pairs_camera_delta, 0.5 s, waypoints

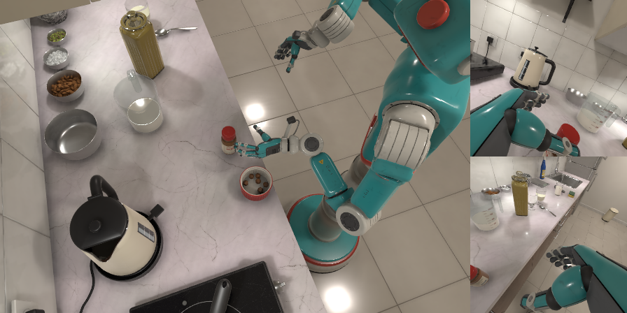R 121 -238 851, -42 72 55, -34 -69 64, 55, tips 10 -2 82, 14 63 83, 3 64 83, -8 64 80, -18 64 70. L 29 -52 870, -75 -48 45, 65 -65 40, 63, tips 10 8 81, 14 -69 82, 2 -70 83, -8 -71 80, -19 -69 68. Camera 1807, -1 -45 -89

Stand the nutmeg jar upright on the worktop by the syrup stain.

done
